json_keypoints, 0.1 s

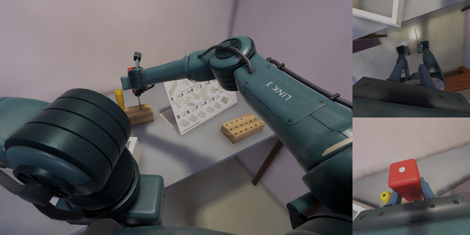R 761 -103 213, 85 -3 -52, -4 -100 0, 42. L 211 5 277, 2 -1 -100, -42 -91 0, 40. Base. Head -22 42. Camera 107 -31 580, 69 -28 -67, -37 -93 0
{"right": {"points": [659.0, -99.4, 275.9, 762.2, -72.4, 212.8, 760.0, -134.2, 213.0]}, "left": {"points": [208.6, 5.3, 396.7, 198.1, -22.5, 276.7, 223.0, 31.7, 276.7]}, "base": [0.0, 0.0, 0.000], "head": [-0.382, 0.733]}

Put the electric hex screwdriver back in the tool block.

{"right": {"points": [659.6, -101.3, 258.9, 762.5, -78.7, 196.0, 760.7, -130.7, 195.8]}, "left": {"points": [208.8, 5.4, 396.6, 198.3, -22.5, 276.6, 223.2, 31.7, 276.6]}, "base": [0.0, 0.2, 0.000]}
